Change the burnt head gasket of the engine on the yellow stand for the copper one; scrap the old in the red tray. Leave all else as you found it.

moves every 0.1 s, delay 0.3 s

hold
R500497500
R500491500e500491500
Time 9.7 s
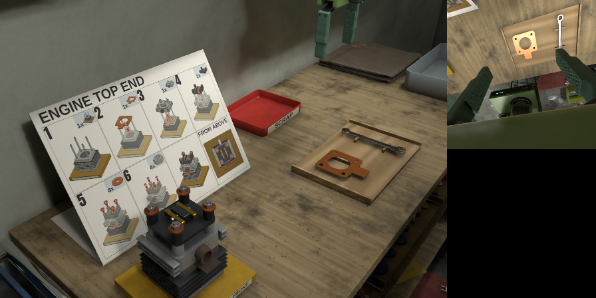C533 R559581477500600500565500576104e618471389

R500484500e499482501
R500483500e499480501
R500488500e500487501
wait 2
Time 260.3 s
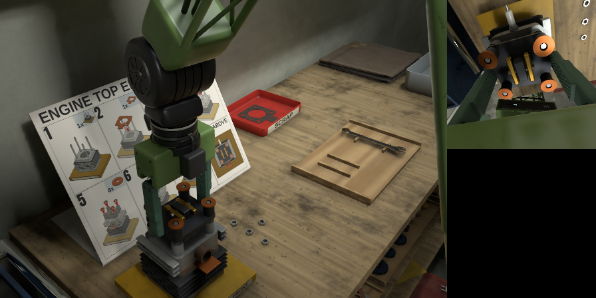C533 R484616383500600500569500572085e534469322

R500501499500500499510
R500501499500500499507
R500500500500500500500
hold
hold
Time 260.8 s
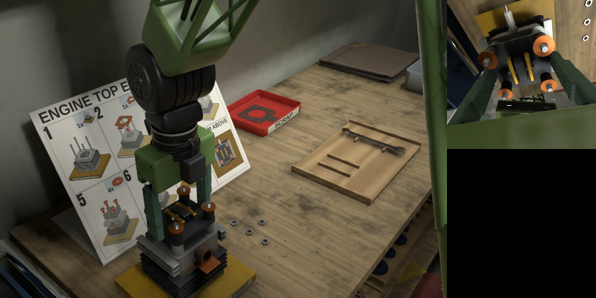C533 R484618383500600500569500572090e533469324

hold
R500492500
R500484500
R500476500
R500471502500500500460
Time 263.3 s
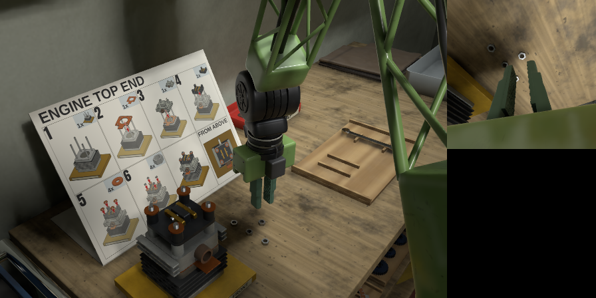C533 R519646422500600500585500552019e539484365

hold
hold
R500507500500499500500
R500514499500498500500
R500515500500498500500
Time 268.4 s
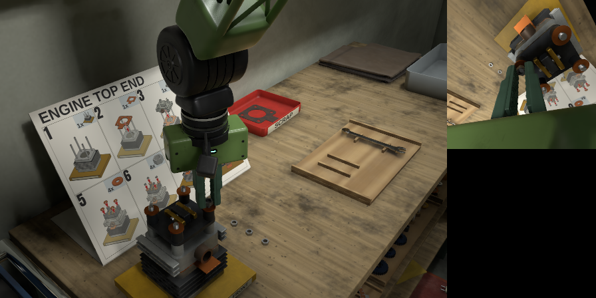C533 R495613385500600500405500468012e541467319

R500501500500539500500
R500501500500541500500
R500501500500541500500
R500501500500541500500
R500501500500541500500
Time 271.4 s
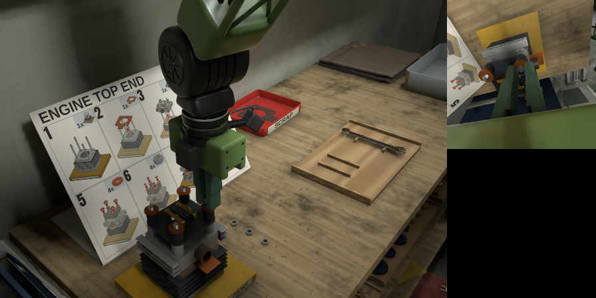C533 R495613385500600500566500425012e541467319

R500500500500540500500
R500500500500540500500
R500500500500540500500
R500500500500540500500
R500500500500538500500
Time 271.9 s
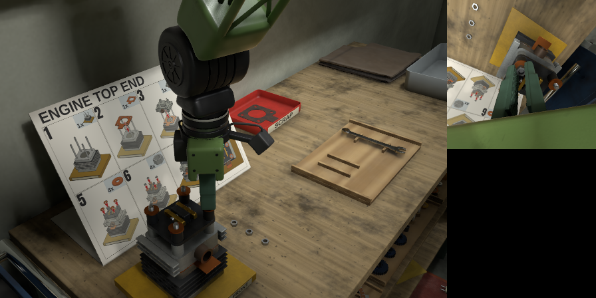C533 R495613385500600500494500400012e541467319

R500500500500525500500
hold
hold
R500500500500500500500
R500500500500500500510
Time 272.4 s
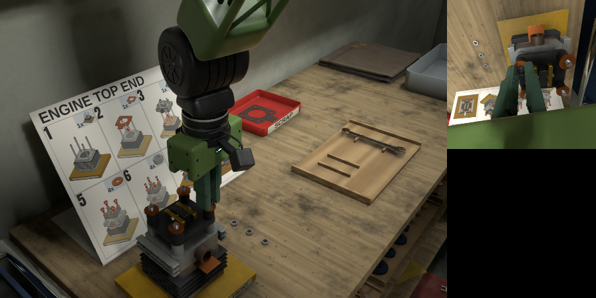C533 R495613385500600500439500421012e541467319

R500500500500500500507
hold
hold
R500500500500498500500
R500500500500485500500
R500500500500469500500
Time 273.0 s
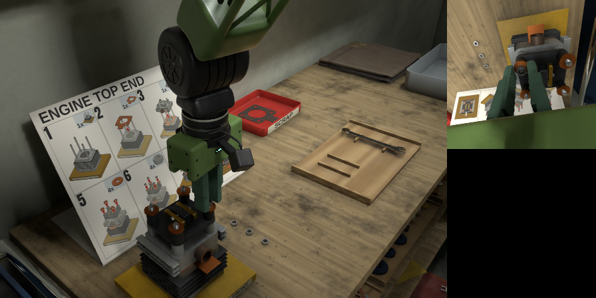C533 R495613385500600500439500421019e541467319

R500500500500461500500
R500500500500460500500
R500500500500460500500
R500500500500460500500
R500500500500460500500
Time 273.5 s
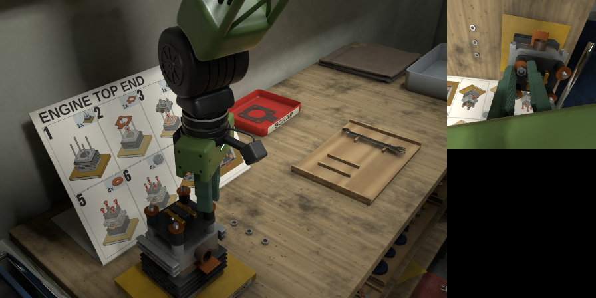C533 R495613385500600500473500404019e541467319

R500500500500459500500
R500500500500459500500
R500500500500460500500
R500500500500460500500
R500500500500460500500
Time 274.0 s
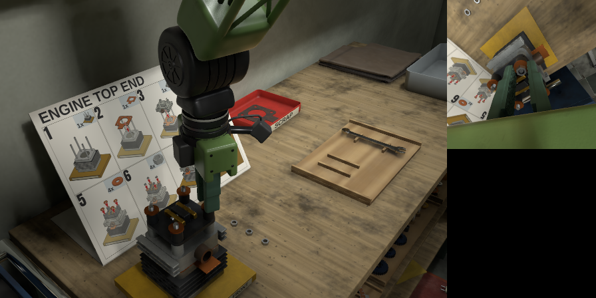C533 R495613385500600500548500412019e541467319

R500500500500460500500
R500500500500460500500
R500500500500460500500
R500500500500460500500
R500500500500459500500
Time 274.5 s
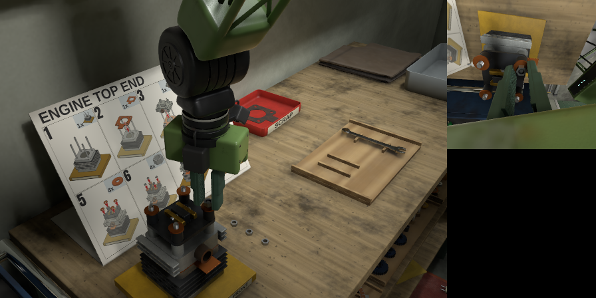C533 R495613385500600500595500470019e541467319

R500500500500459500500
R500500500500460500500
R500500500500460500500
R500500500500460500500
R500500500500460500500
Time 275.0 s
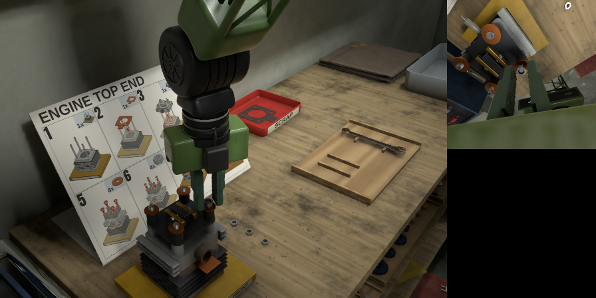C533 R495613384500600500589500545019e541467319

R500500500500460500500
R500500500501460500500
R500500500501460500500
R500500500500460500500
R500500500500459500500
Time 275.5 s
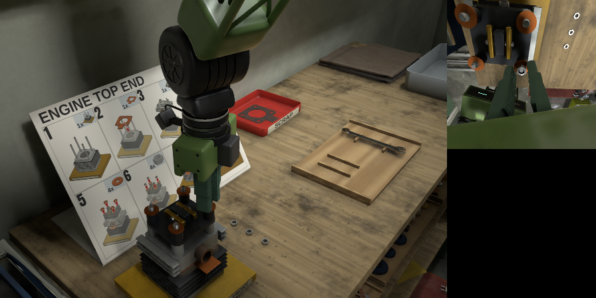C533 R495613384500600500533501594019e541467319

R500500500500459500500
R500500500500460500500
R500501501500460500500
R500500500500460500500
R500500500500460500500
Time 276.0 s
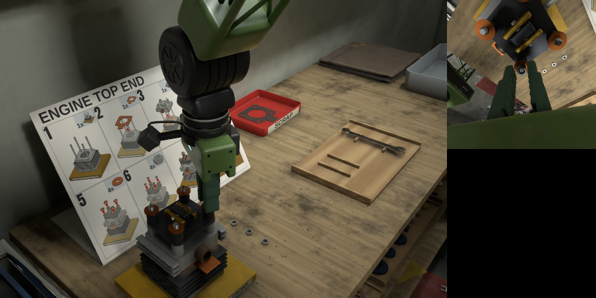C533 R495613384500600500458500591019e541467319

R500500500500461500500
R500500500500464500500
R500500500500474500500
R500500500500488500500
hold
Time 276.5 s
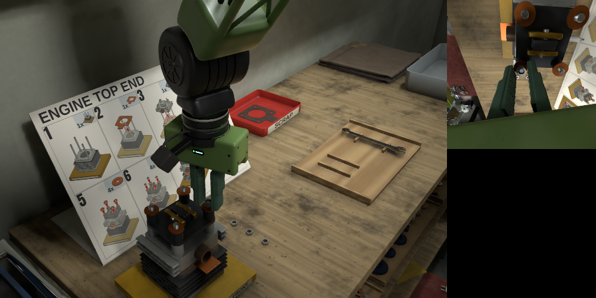C533 R495614385500600500407500537019e541467319

hold
R500500500501500500481
hold
R500500500500500500500
hold
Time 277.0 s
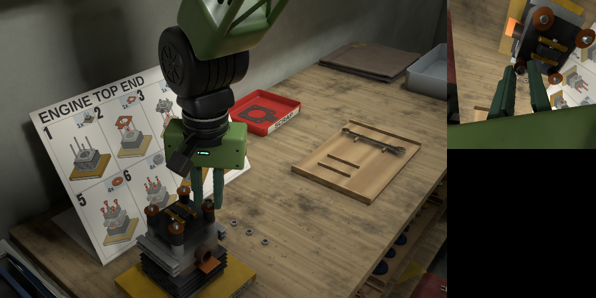C533 R495614385500600500401500514019e541467319

R500500500
hold
R500500500500509500500
R500500500500526500500
R500500500500537500500
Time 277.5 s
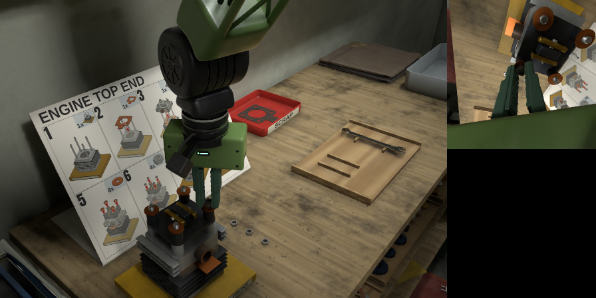C533 R494614385500600500401500514012e541467319

R500500500500540500500
R500500500500540500500
R500500500500540500500
R500500500500540500500
R500500500500540500500
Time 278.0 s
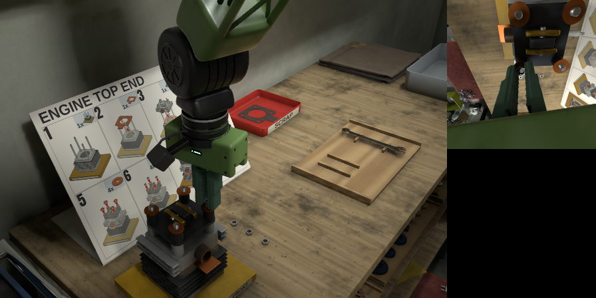C533 R494614385500600500419500558012e541467319

R500500500500540500500
R500500500500540500500
R500500500500541500500
R500500500500541500500
R500500500500540500500
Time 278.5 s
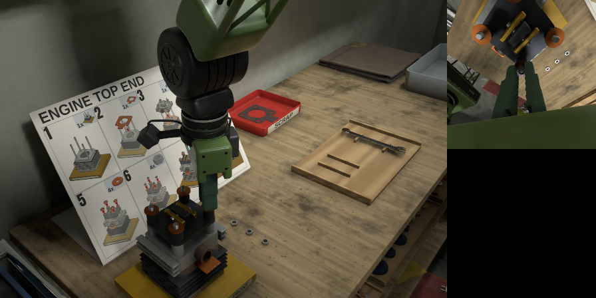C533 R494614385500600500482500598012e541467319

R500500500500540500500
R500500500500540500500
R500500500500540500500
R500500500500540500500
R500500500500540500500
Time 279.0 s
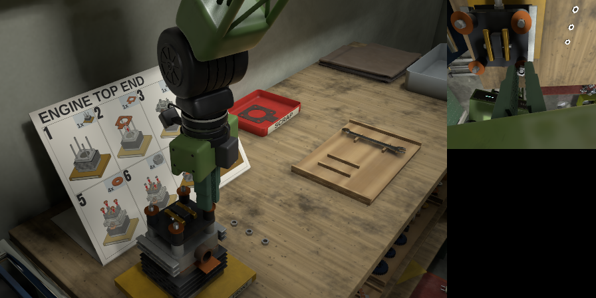C533 R494614385500600500556500583012e541467319

R500500500500541500500
R500500500500541500500
R500500500500540500500
R500500500500540500500
R500500500500540500500
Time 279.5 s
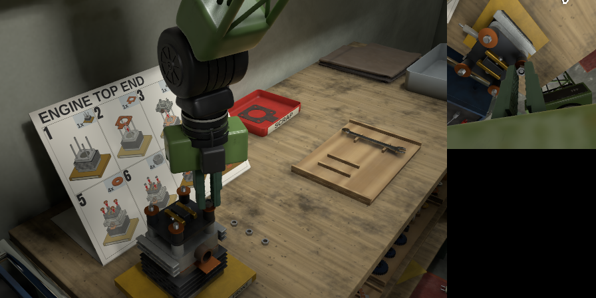C533 R494614385500600500598500521012e541467319

R500500500500540500500
R500500500500540500500
R500500500500540500500
R500500500500540500500
R500500500500541500500
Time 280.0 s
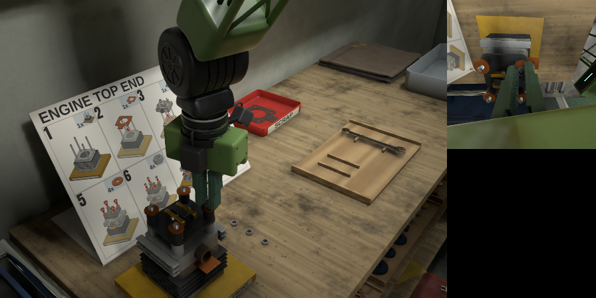C533 R494614385500600500589500454012e541467320

R500500500500541500500
R500500500500540500500
R500500500500540500500
R500500500500540500500
R500500500500540500500
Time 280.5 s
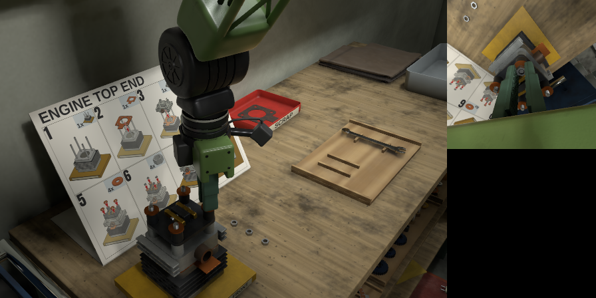C533 R494614385500600500532500405012e541467319

R500500500500540500500
R500500500500536500500
R500500500500522500500
hold
hold
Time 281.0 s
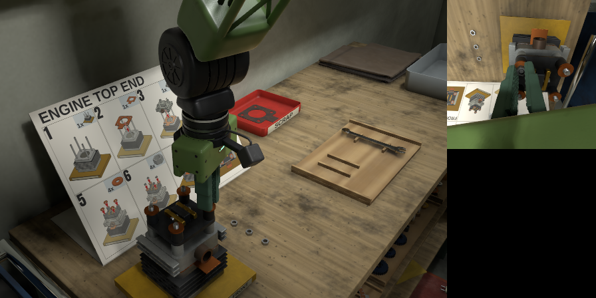C533 R494614385500600500450500413012e541467319

R500500500500500500510
R500500500500500500507
hold
R500500500500489500500
R500500500500472500500
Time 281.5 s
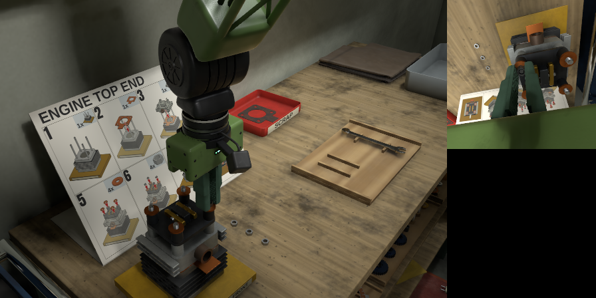C533 R494614385500600500434500424015e541467319

R500500500500463500500
R500500500500460500500
R500500500500460500500
R500500500500460500500
R500500500500459500500
